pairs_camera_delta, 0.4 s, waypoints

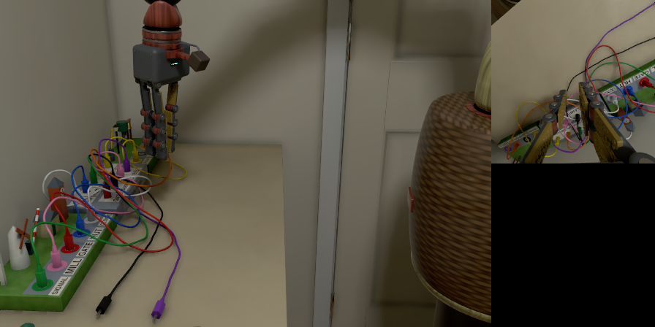R -149 -35 878, -7 91 42, -54 32 -78, 21. Base. Camera 433, -1 -93 -36

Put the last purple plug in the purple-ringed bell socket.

position x=+8 y=+25 z=-54 rotation rx=-0.6 ry=-30.5 rz=-12.2 | base forward=+0 left=+0 turn_left=+0.0
